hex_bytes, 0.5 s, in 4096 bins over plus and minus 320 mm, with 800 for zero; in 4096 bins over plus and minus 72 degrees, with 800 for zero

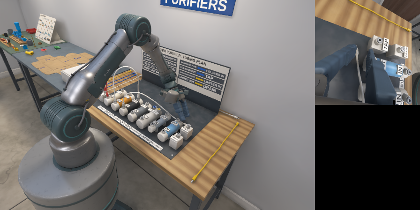R 167 657 818, 38 77 -50, -66 -15 -73, 30. Base. Camera 727, 2 57 82, 100 -4 0

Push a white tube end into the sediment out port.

7EB7D88508047FD813A9D800800800
